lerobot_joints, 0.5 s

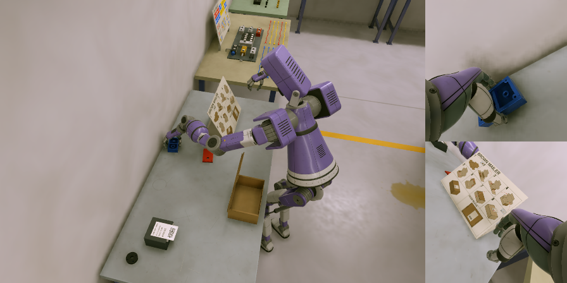R joints 73 37 -17 69 81 -85 -60, 600 -265 940, 12 13 -98, 41 89 17, 43, tips 15 18 124, 21 76 125, 4 76 125, -13 76 122. L joints 73 38 -42 60 18 -74 63, 619 431 799, -8 7 -99, -64 -77 0, 62, tips 15 -6 124, 21 -83 125, 4 -85 125, -12 -87 122. Torso joints 425. Base. Camera -587 1132 2202, 54 -46 -71, -64 -77 2
{"right_j1.pos": 73.2, "right_j2.pos": 37.1, "right_j3.pos": -17.0, "right_j4.pos": 69.5, "right_j5.pos": 80.6, "right_j6.pos": -85.0, "right_j7.pos": -59.7, "right_grip.pos": 44, "right_thumb_x.pos": 15.0, "right_thumb_y.pos": 18.2, "right_thumb_z.pos": 124.5, "right_index_x.pos": 20.6, "right_index_y.pos": 75.8, "right_index_z.pos": 125.2, "right_middle_x.pos": 4.0, "right_middle_y.pos": 75.9, "right_middle_z.pos": 125.3, "right_ring_x.pos": -12.8, "right_ring_y.pos": 76.4, "right_ring_z.pos": 121.6, "left_j1.pos": 73.4, "left_j2.pos": 37.6, "left_j3.pos": -42.2, "left_j4.pos": 59.5, "left_j5.pos": 17.7, "left_j6.pos": -74.0, "left_j7.pos": 63.0, "left_grip.pos": 65, "left_thumb_x.pos": 14.7, "left_thumb_y.pos": -6.5, "left_thumb_z.pos": 124.5, "left_index_x.pos": 21.1, "left_index_y.pos": -83.3, "left_index_z.pos": 125.2, "left_middle_x.pos": 4.0, "left_middle_y.pos": -84.7, "left_middle_z.pos": 125.0, "left_ring_x.pos": -12.5, "left_ring_y.pos": -87.5, "left_ring_z.pos": 122.0, "t1.pos": 425.4, "forward.pos": 0.0, "left.pos": 0.0, "turn_left.pos": 0.0}

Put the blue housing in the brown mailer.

{"right_j1.pos": 73.3, "right_j2.pos": 37.1, "right_j3.pos": -17.0, "right_j4.pos": 69.4, "right_j5.pos": 80.6, "right_j6.pos": -85.0, "right_j7.pos": -59.7, "right_grip.pos": 44, "right_thumb_x.pos": 14.9, "right_thumb_y.pos": 18.4, "right_thumb_z.pos": 124.5, "right_index_x.pos": 20.6, "right_index_y.pos": 75.7, "right_index_z.pos": 125.2, "right_middle_x.pos": 4.0, "right_middle_y.pos": 76.4, "right_middle_z.pos": 125.2, "right_ring_x.pos": -12.8, "right_ring_y.pos": 76.9, "right_ring_z.pos": 121.7, "left_j1.pos": 73.4, "left_j2.pos": 37.6, "left_j3.pos": -42.2, "left_j4.pos": 59.5, "left_j5.pos": 17.7, "left_j6.pos": -74.0, "left_j7.pos": 63.0, "left_grip.pos": 45, "left_thumb_x.pos": 17.8, "left_thumb_y.pos": -50.6, "left_thumb_z.pos": 114.6, "left_index_x.pos": 20.8, "left_index_y.pos": -57.5, "left_index_z.pos": 121.3, "left_middle_x.pos": 4.2, "left_middle_y.pos": -69.7, "left_middle_z.pos": 122.7, "left_ring_x.pos": -12.7, "left_ring_y.pos": -76.2, "left_ring_z.pos": 121.2, "t1.pos": 425.4, "forward.pos": 0.0, "left.pos": 0.0, "turn_left.pos": 0.0}
